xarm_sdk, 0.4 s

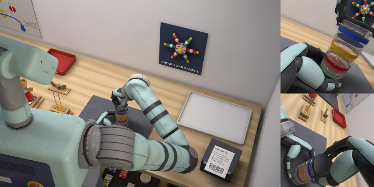R 404 -139 121, -1 -1 -100, 59 81 -1, 44, tips 13 9 105, 18 66 105, 3 66 105. L 405 -140 20, 18 -92 -34, -98 -19 -1, 43, tips 12 -12 104, 18 -67 105, 4 -68 105. Base. Camera -420 -426 1154, 65 16 -74, 23 -97 -1
right.set_servo_cartesian([404.4, -139.3, 120.6, -179.3, -0.2, 143.8])
right.set_gripper_position(466)
right.move_thumb(13.1, 9.1, 104.5)
right.move_index(18.1, 65.7, 105.3)
right.move_middle(3.4, 66.3, 105.1)
left.set_servo_cartesian([404.7, -139.8, 20.1, -178.9, -70.4, -80.3])
left.set_gripper_position(452)
left.move_thumb(12.3, -12.1, 104.3)
left.move_index(17.7, -66.9, 105.4)
left.move_middle(3.6, -68.2, 105.3)
base.move(0.0, 0.0, 0.0)

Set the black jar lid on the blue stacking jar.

right.set_servo_cartesian([407.8, -139.3, 118.5, -179.7, 0.2, 92.9])
right.set_gripper_position(307)
right.move_thumb(15.8, 44.1, 95.5)
right.move_index(16.4, 43.3, 100.1)
right.move_middle(4.3, 53.4, 102.3)
left.set_servo_cartesian([405.3, -139.3, 18.0, -179.5, -70.3, -79.6])
left.set_gripper_position(291)
left.move_thumb(14.5, -50.0, 91.4)
left.move_index(16.7, -41.9, 98.6)
left.move_middle(3.7, -53.7, 102.3)
base.move(-0.1, -0.1, 0.0)
